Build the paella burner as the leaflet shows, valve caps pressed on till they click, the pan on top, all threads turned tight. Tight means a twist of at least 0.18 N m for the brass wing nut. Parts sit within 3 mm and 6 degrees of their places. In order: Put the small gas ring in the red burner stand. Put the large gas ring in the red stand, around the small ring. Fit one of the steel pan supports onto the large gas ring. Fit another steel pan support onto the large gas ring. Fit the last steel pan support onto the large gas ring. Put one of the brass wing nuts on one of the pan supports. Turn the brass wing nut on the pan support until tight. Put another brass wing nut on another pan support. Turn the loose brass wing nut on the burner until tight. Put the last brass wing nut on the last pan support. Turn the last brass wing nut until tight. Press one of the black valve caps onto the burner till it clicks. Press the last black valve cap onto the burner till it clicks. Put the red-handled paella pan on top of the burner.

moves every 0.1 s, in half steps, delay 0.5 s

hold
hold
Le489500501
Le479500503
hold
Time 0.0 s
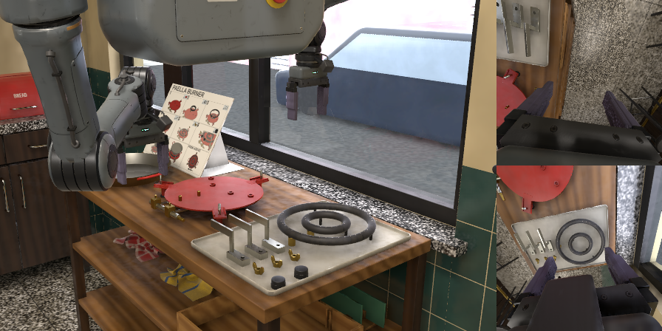C517 R539579621500600500580500560094e592485578 L439601563500600500420500440094e432564474

Le482498506
Le479496509
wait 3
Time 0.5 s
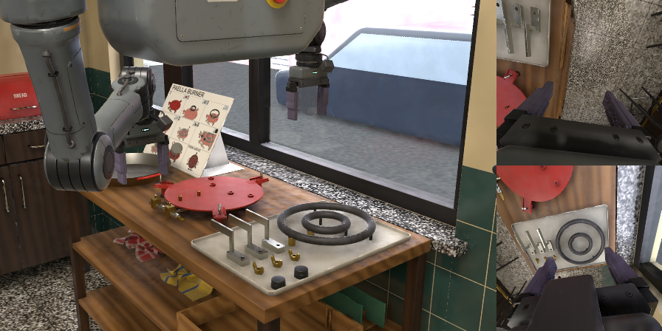C517 R539579621500600500580500560094e592485578 L439601563500600500420500440094e430564475

B505500498
B515501492
B529501484
B541501478
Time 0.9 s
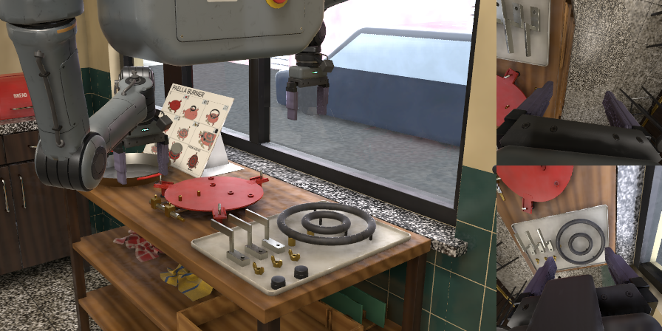C517 R539579621500600500580500560094e592485578 L439601563500600500420500440094e427563476

B551502473
B558502469
B561502468
B560504468
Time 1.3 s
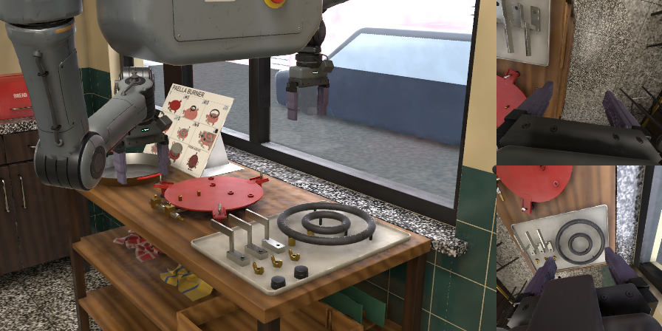C517 R539579622500600500581500559094e591485579 L439602565500600500419500441094e425564478

B555506470
B547507474
B538507479
B526505485
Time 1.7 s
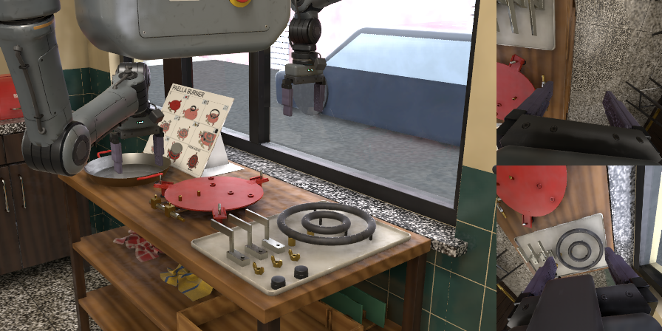C517 R537579635500600500585500552094e586485587 L433602586500600500415500448094e413564500

B513502492
B502500497
B499500494
B499501488
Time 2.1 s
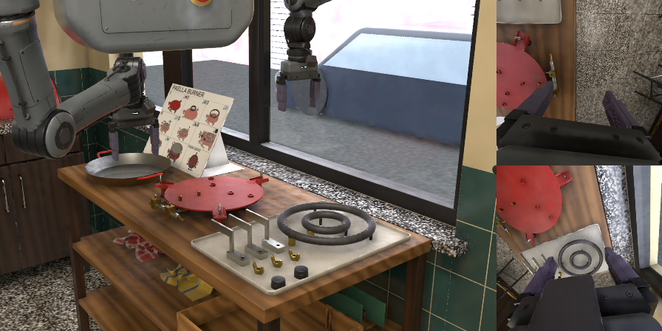C517 R535579650500600500590500543094e578485597 L426601611500600500410500457094e396563530

B501501481
B501501475
B501501469
B501501463
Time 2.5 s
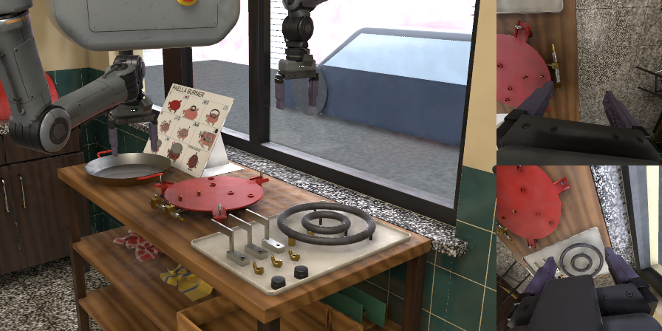C517 R535579652500600500591500541094e577485598 L425601616500600500409500459094e395563533

B502502457
B502502452
B502502447
B501502442
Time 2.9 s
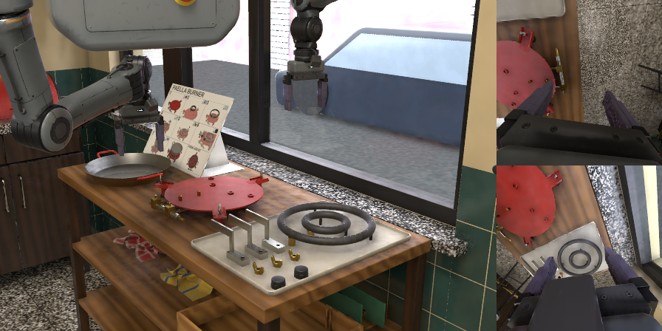C517 R542579647500600500593500536094e581485591 L430601617500600500407500464094e395564536

B501502438
B502503434
B502503430
B502503426
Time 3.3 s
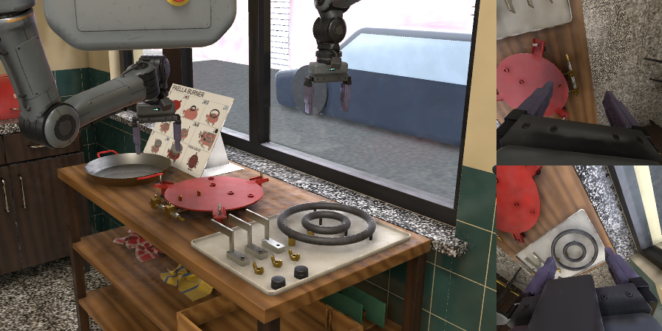C517 R558579632500600500598500522094e590485568 L443601619500600500402500478094e397563546

B502503424
B502503422
B502503420
B502503418
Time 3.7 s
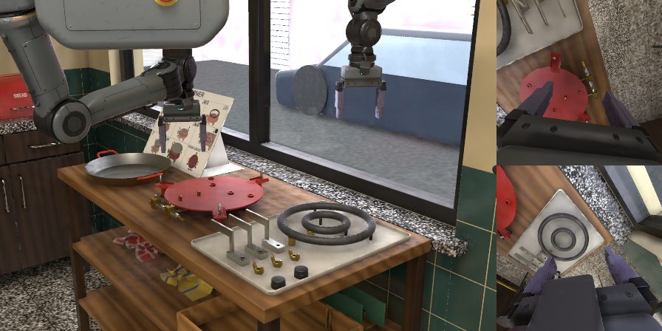C517 R574579613500600500600500505094e594485548 L459602619500600500400500495094e401563554

B502503417
B502503417
B503503416
B503503416
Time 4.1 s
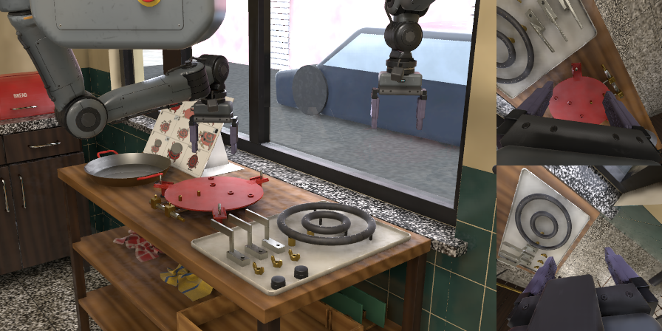C517 R591579582500600500598500482094e595485514 L480601616500600500402500518094e408563565

B502503418
B502503420
B502503421
B502502423
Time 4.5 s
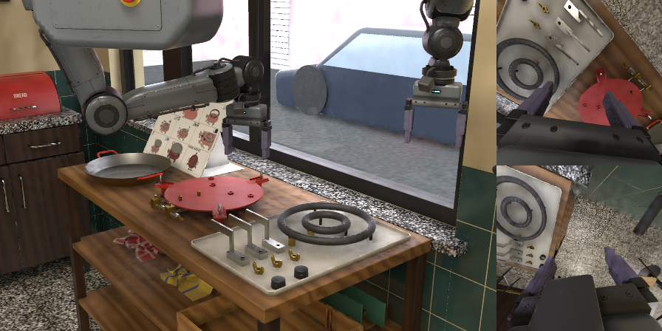C517 R600579546500600500591500458094e587485478 L501601606500600500409500542094e419563575

B502502426
B502503429
B502503433
B502502437
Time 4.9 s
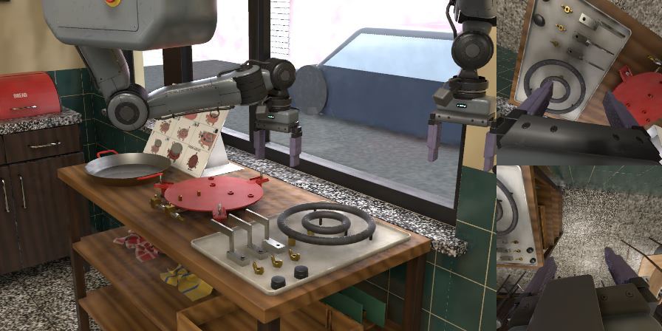C517 R600579508500600500577500436094e570485446 L519602591500600500423500564094e432563582

B501502441
B501502446
B501502451
B501502456
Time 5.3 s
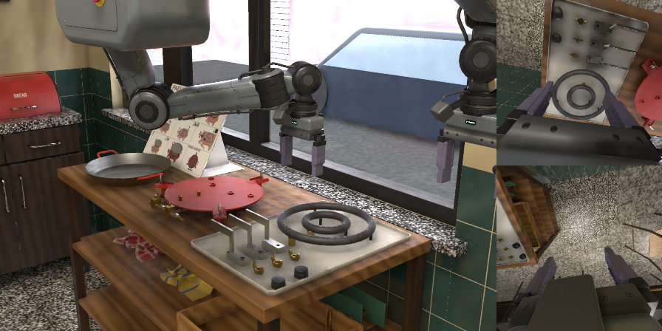C517 R590579471500600500558500419094e543485416 L533601572500600500442500581094e448563586

B501501462
B500501468
B500501473
B500500479
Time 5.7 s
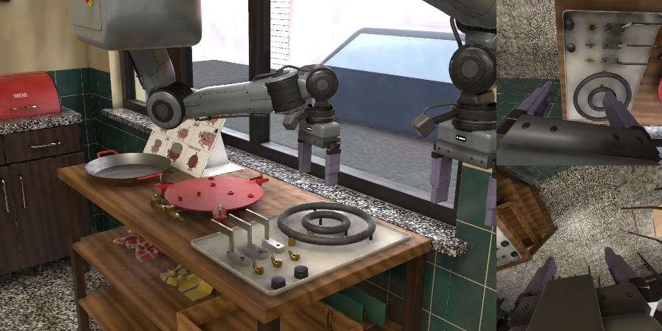C517 R578579447500600500543500410094e523485403 L540602556500600500457500590094e458563585

B500500486
B500500492
hold
hold
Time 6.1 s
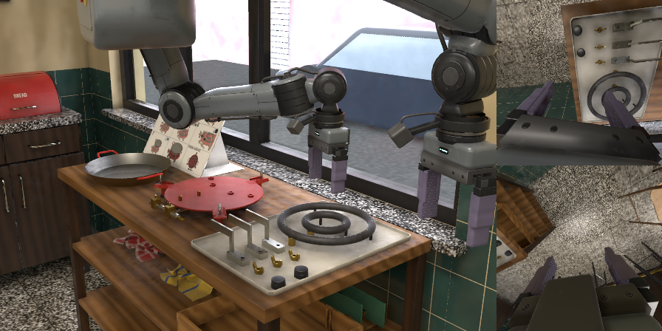C517 R569579435500600500533500406094e512485397 L542601547500600500466500594094e463563585

hold
hold
hold
R500508500e500508500 L500508500e500508500
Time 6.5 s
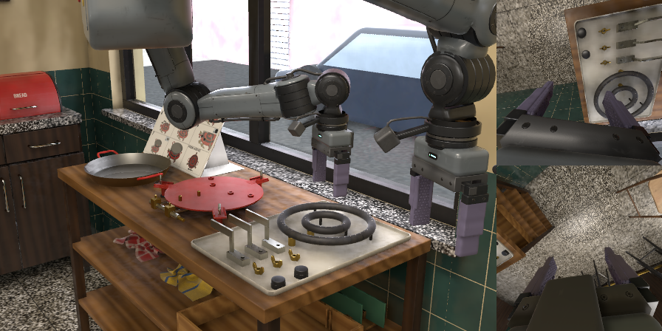C517 R564579429500600500529500404094e505485394 L543601543500600500471500596094e465563584

R500522500e500524500 L500524500e500524500
R500538500e500536500 L500538500e500538500
R502544501e502540501 L500544500e500542500
R500544500e500540500 L500542500e500542500
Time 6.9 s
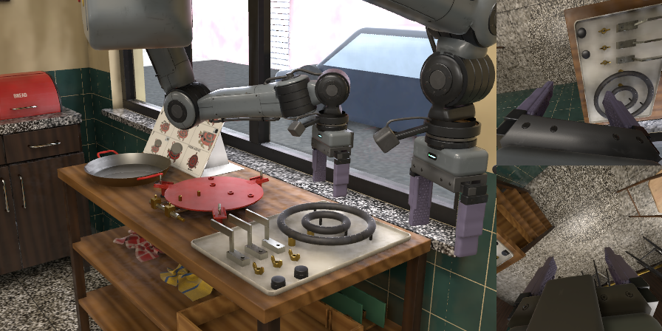C517 R564579429500600500529500404094e505485394 L543601543500600500471500596094e465563584

R500534500e498542499 L500534500e502538501
R502516501e498528499 L500518500e502524501
hold
hold
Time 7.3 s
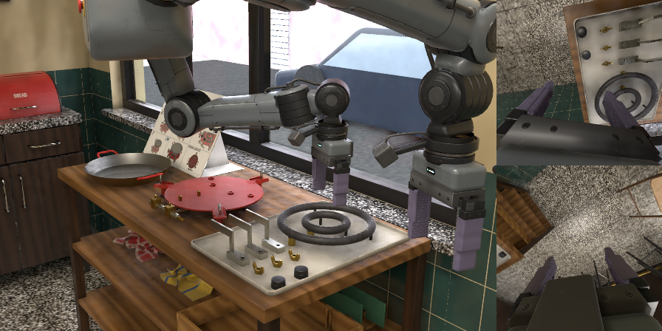C517 R564586429500600500529500404094e506489394 L543608543500600500471500596094e465568584

L500502500
hold
hold
L503498500501500498500
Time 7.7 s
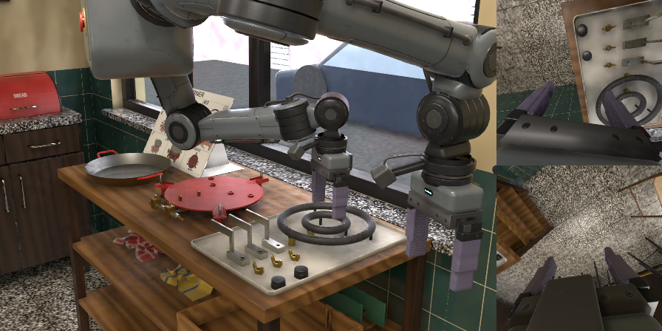C517 R564591429500600500529500404094e505497394 L543613543500600500471500596094e465576584

L516496503504504493500
L537490505507510482500
L559482505513516472500
L574472502516522462500
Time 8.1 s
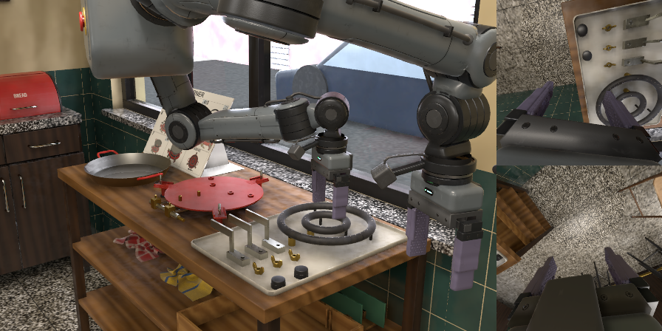C517 R564591429500600500529500404094e505497394 L543614543500600500471500596094e465576584

L588464495517530454500
L591458485517538449500
L587456474517546449500e545470561
L575460464514554452500e552460572
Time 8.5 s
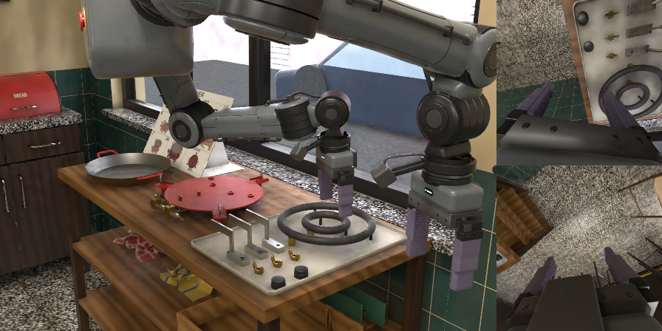C517 R564591429500600500529500404094e505497394 L549612543510599504476498597094e467575586

L553472458509560461500e555452575
L526494462509564474500e552444578
L500520479512566486500e548436577
L475544505512564502500e544430578
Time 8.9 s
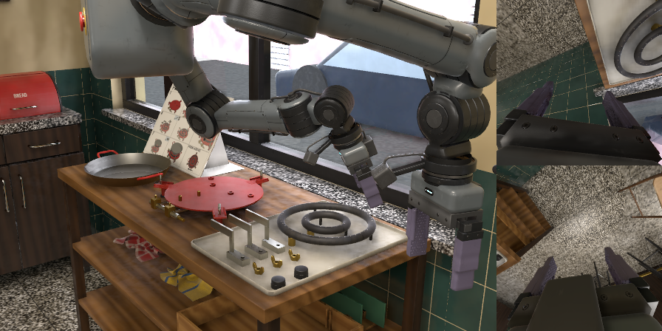C517 R564591429500600500529500404094e505497394 L568604541545589510499490599094e477571595

L451562540514556517500e538424576
L437570578518546531500e530420570
L428570612521534541500e524418565
L421560635523520548500e517424558
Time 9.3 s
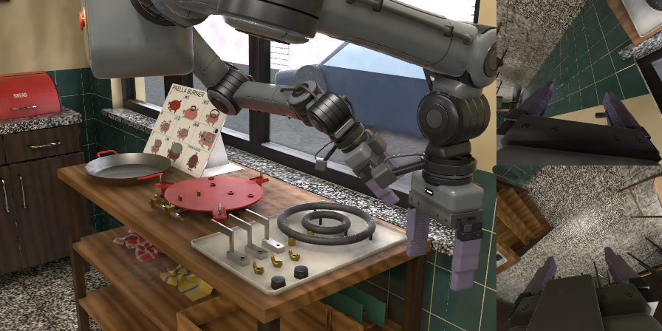C517 R564591429500600500529500404094e505497394 L577601533567573487544475586094e492557615

L418544648523510548500e510428550
L422526646522502545500e505434544
L430510634521496541500e503444534
L440500612519492534500e502454525
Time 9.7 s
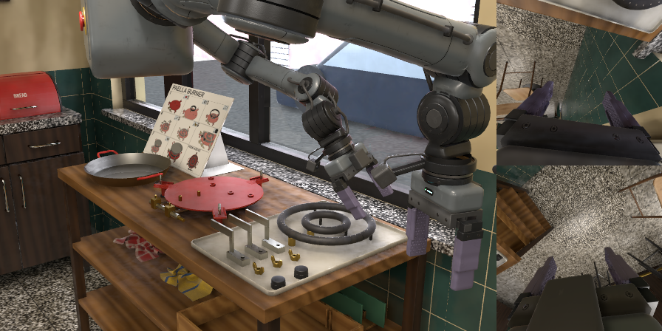C517 R564591429500600500529500404094e505497394 L566613544549584477573476564094e497544627

L453494584515492526500e502466517
L469494552510494519500e502476510
L485496524505496509500
L496500507
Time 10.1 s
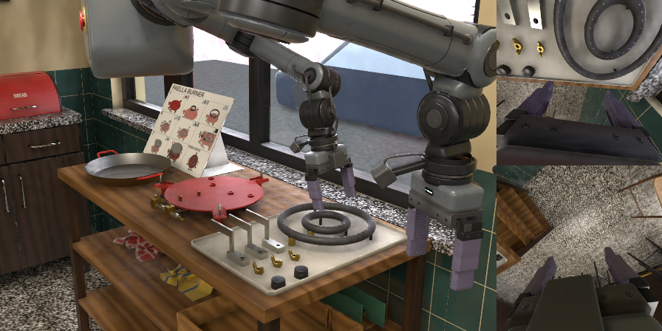C517 R564591429500600500529500404094e505497394 L548622579514599491582494557094e499525641

hold
L500500500
hold
L500502500500500500460
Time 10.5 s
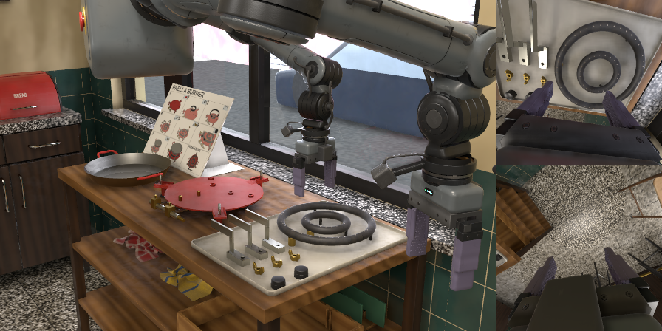C517 R564591429500600500529500404094e505497394 L541620592500600499580500560094e499520644

L500506500500500500460
L499518502500500500460
L497532503
L495544503500502500500
L495550506500502500460
L496552505500500500473
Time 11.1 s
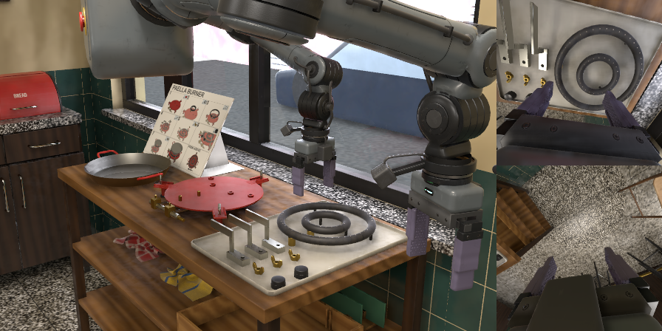C517 R564591429500600500529500404094e505497394 L541621592500600500579500561094e499520644

L497552503
L497552503
L497552503
L499550502500502500500
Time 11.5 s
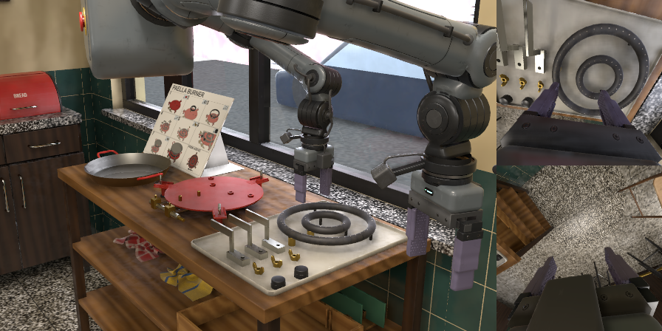C517 R564591429500600500529500404094e505497394 L540627593500600500580500560067e499524643

L500546500
L500540500e504516483
L500534500
L500524500
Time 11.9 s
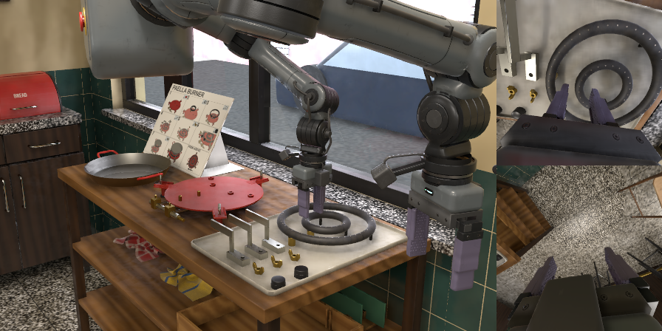C517 R564591429500600500529500404094e505497394 L540639594500600500580500560040e498530640

L500514500
L501506498
hold
hold
